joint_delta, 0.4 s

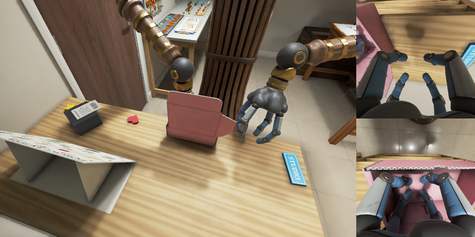R joints 37 89 -122 98 87 -53 15, 653 -155 818, -1 11 -99, 69 72 8, 35, tips 0 -25 174, 30 0 177, 0 30 177, -25 0 175. L joints 45 77 -106 112 49 -64 31, 705 98 906, 42 -17 -89, -59 69 -41, 67, tips 0 43 179, 43 0 179, 0 -43 179, -43 0 179. Torso joints 376. Base. Camera 1153 -66 1396, -66 -18 -73, -26 96 0

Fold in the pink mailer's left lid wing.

R502491497497495510496510t500493504i502500501m500502501r493500504 L433497521434517501497501t500500500i501500501m501500500r500500500 B500500500
